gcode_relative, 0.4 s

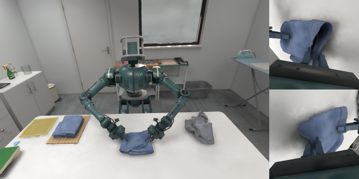R 526 -61 29, -1 59 -81, 0 81 59, 11. L 530 99 27, 0 -57 -82, 0 82 -57, 22. Base. Camera 1217 40 803, -89 -3 -46, -1 100 -4

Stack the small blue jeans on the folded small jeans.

T1 G91 G1 X-3.5 Y0.9 Z33.4 A0.1 B0.2 C-0.9 S7.8
T2 G91 G1 X-2.2 Y0.9 Z33.1 A-0.5 B0.0 C-0.6 S15.8
